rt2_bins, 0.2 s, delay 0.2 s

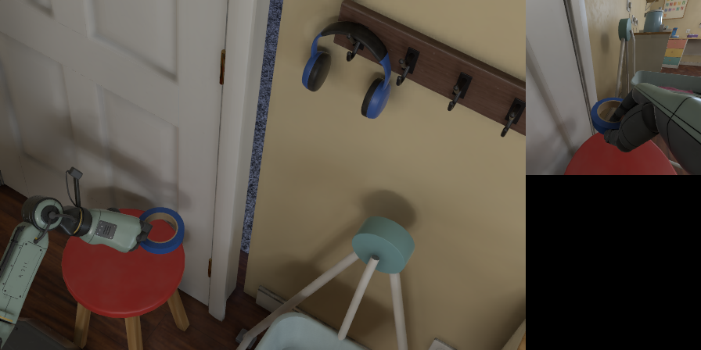R 140 481 593, 0 60 -80, 99 11 8, 3, tips 20 41 148, 21 71 150, 8 54 76, -14 51 68. Camera 800 -314 2243, -24 53 -81, 85 52 8

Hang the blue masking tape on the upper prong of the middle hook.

0 153 127 154 137 130 114 255 128 128 128 128 128 128 128 128 128 128 128 128
